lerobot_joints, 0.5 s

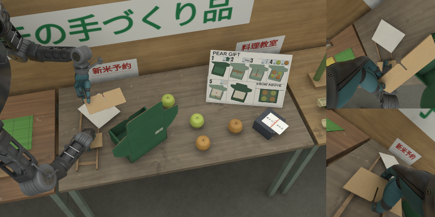R joints 22 26 -84 78 -126 23 143, 272 2 833, 0 1 -100, 10 100 1, 70, tips 14 5 124, 24 92 125, 6 88 125, -10 41 58. L joints -6 21 -22 120 46 -102 146, 323 70 1092, 6 -86 -51, 41 -44 80, 0, tips 15 -37 124, 23 -51 125, 6 -51 124, -10 -43 55. Torso joints 647. Base. Camera 551 -921 2349, 7 57 -82, 98 -18 -4
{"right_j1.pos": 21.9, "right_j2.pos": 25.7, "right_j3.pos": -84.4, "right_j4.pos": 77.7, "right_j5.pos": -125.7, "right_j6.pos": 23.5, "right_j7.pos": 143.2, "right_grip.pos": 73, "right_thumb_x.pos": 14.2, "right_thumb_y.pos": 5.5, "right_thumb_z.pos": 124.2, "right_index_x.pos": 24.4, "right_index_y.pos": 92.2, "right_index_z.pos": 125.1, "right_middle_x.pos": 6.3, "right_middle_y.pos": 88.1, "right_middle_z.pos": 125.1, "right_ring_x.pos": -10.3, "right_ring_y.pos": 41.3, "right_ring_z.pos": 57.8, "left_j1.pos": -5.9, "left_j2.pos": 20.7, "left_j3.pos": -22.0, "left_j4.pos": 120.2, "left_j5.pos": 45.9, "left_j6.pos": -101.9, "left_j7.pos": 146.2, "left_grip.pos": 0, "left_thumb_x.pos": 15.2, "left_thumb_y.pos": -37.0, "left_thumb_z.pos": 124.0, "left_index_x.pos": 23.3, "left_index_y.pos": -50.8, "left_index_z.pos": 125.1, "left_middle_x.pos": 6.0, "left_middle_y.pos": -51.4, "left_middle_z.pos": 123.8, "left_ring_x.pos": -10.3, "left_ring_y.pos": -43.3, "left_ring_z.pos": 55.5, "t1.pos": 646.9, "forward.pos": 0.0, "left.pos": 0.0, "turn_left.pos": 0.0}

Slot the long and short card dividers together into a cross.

{"right_j1.pos": 21.7, "right_j2.pos": 30.9, "right_j3.pos": -81.6, "right_j4.pos": 90.1, "right_j5.pos": -133.1, "right_j6.pos": 30.3, "right_j7.pos": 151.7, "right_grip.pos": 57, "right_thumb_x.pos": 14.9, "right_thumb_y.pos": 17.1, "right_thumb_z.pos": 124.9, "right_index_x.pos": 23.6, "right_index_y.pos": 82.9, "right_index_z.pos": 125.8, "right_middle_x.pos": 6.1, "right_middle_y.pos": 85.3, "right_middle_z.pos": 124.8, "right_ring_x.pos": -10.3, "right_ring_y.pos": 42.1, "right_ring_z.pos": 56.1, "left_j1.pos": -5.9, "left_j2.pos": 20.7, "left_j3.pos": -22.0, "left_j4.pos": 120.2, "left_j5.pos": 46.0, "left_j6.pos": -101.9, "left_j7.pos": 146.2, "left_grip.pos": 0, "left_thumb_x.pos": 16.7, "left_thumb_y.pos": -47.8, "left_thumb_z.pos": 120.3, "left_index_x.pos": 22.8, "left_index_y.pos": -46.4, "left_index_z.pos": 123.8, "left_middle_x.pos": 6.2, "left_middle_y.pos": -48.6, "left_middle_z.pos": 122.8, "left_ring_x.pos": -10.3, "left_ring_y.pos": -43.3, "left_ring_z.pos": 55.4, "t1.pos": 646.5, "forward.pos": 0.0, "left.pos": 0.0, "turn_left.pos": 0.0}
